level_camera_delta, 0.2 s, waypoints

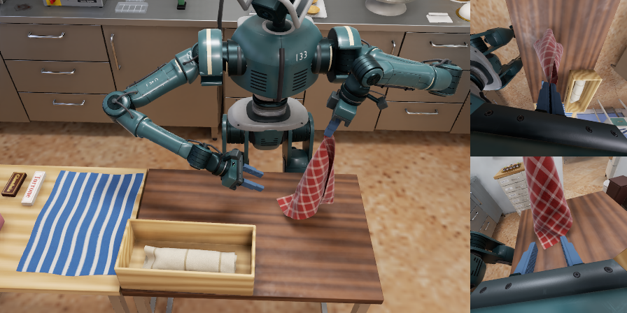R 82 1035 897, 86 50 -1, -2 1 -100, 46. L 264 812 885, -28 96 1, -28 -7 -96, 1. Base. Camera 1171, 1 72 70, 100 -1 0

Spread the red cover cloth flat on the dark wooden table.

R500500500 L501484500495517502499 B500500500
